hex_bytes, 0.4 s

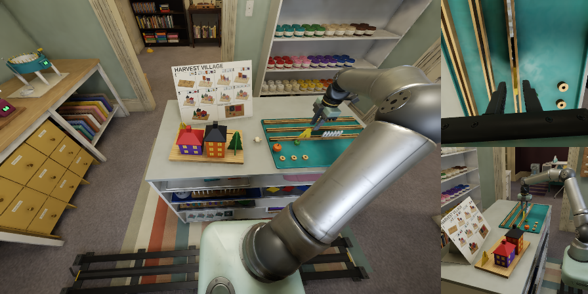R 452 485 521, 0 100 0, 6 0 -100, 26. Base. Head -2 51. Camera 590, 0 78 62, 100 0 0

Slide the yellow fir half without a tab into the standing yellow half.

7FB810A7D80D80F801C30800800800800800
